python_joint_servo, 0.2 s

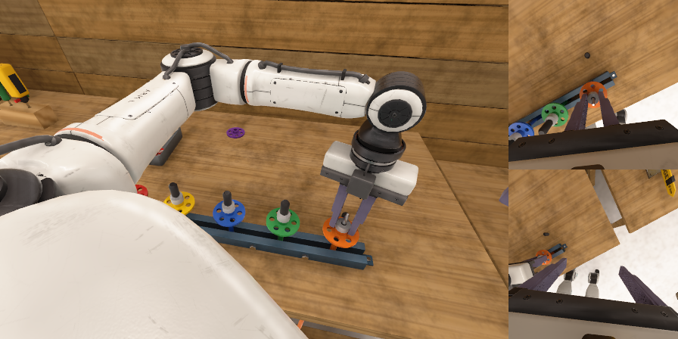R joints 117 15 -98 71 -65 98 -124, 503 -70 293, 0 0 -100, 0 -100 0, 128. L joints 90 39 -87 105 91 -92 -97, 442 154 121, 0 0 -100, 29 -96 0, 26. Torso joints 339. Base. Head 49 42. Camera 125 63 515, 49 56 -67, 75 -66 0
right.servo_j([2.050, 0.268, -1.713, 1.240, -1.131, 1.710, -2.171])
right.gripper.move(0.128)
left.servo_j([1.576, 0.685, -1.525, 1.840, 1.590, -1.612, -1.695])
left.gripper.move(0.026)
torso.move(0.339)
base.move(0.000, 0.000, 0.000)
head.move(0.854, 0.733)

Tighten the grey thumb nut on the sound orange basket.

left.servo_j([1.570, 0.684, -1.519, 1.839, 1.587, -1.617, -1.861])
left.gripper.move(0.000)
